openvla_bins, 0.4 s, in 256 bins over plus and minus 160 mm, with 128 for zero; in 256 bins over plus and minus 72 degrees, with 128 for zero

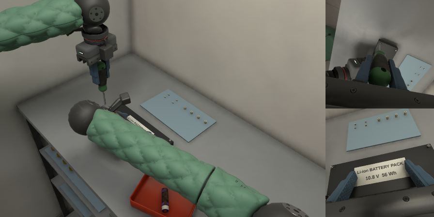R -86 53 899, 51 14 85, 71 49 -51, 100. L -183 -94 850, -4 75 67, 57 -53 62, 32. Base. Camera 698, 4 -74 -67

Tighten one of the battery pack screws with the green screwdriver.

128 128 128 128 128 128 232 128 132 130 129 117 119 1 128 128 128
